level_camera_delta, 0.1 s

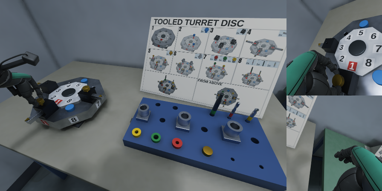R 472 78 85, -1 100 0, 67 0 74, 96, tips 15 -12 123, 21 106 124, 4 106 125, -13 107 122, -28 104 102. L -403 281 330, 0 100 0, 45 0 -89, 11, tips 11 -28 124, 21 -64 126, 7 -45 69, -10 -42 63, -22 -41 56. Base. Head 17 32. Camera 384, -3 65 76, 100 5 0

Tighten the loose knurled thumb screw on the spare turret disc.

R500500500 L500500500500500500489t497483497i502515496m500500499r500500500l501500499 B500500500
